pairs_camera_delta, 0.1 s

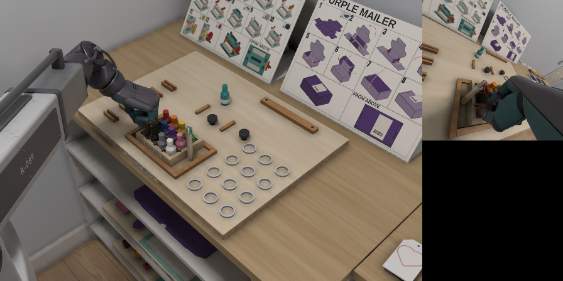R -160 -43 1225, 4 76 65, 99 -11 6, 0, tips 22 35 122, 21 62 122, 5 29 74, -9 31 82, -18 33 72. Base. Camera 868, -3 -74 -67

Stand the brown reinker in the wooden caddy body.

position x=+0 y=+0 z=+0 thumb thumb_x=+1 thumb_y=-3 thumb_z=-1 index index_x=+0 index_y=+0 index_z=+0 middle middle_x=+0 middle_y=+0 middle_z=+1 ring ring_x=+0 ring_y=+0 ring_z=+0 little little_x=+0 little_y=+0 little_z=+0 | base forward=+0 left=+0 turn_left=+0.0
